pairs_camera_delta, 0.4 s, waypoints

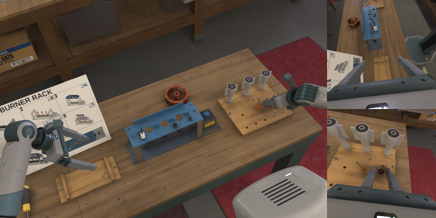R 470 -36 1425, -20 6 98, 91 -36 21, 38. L -265 151 1133, 56 31 76, 40 70 -59, 120. Base. Camera 1162, -6 -62 -78

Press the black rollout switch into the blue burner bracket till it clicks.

R: rotation rx=-0.3 ry=-0.2 rz=-0.4 grip=-38 | L: position x=+0 y=+0 z=+0 rotation rx=+0.6 ry=+0.1 rz=+0.6 | base forward=+0 left=+0 turn_left=+0.0
